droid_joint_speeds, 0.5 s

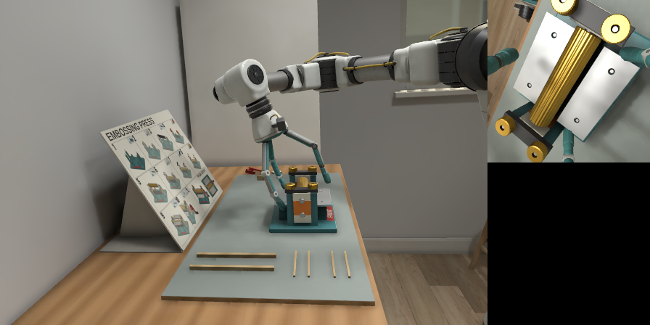R joints 90 57 -88 99 -76 102 -126, 424 -233 79, -38 7 -92, 91 -18 -38, 133, tips 0 -73 200, 64 36 199, -64 36 199. Torso joints 277. Base. Camera 556 721 379, -1 -97 -23, -100 2 -6

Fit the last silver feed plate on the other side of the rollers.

[0.00, 0.00, 0.00, 0.00, 0.00, 0.00, 0.00, 0.22, 0.000, -0.020, 0.000, 0.027, 0.018, 0.005, -0.026, 0.017, 0.005, 0.000, 0.000, 0.000, 0.000]
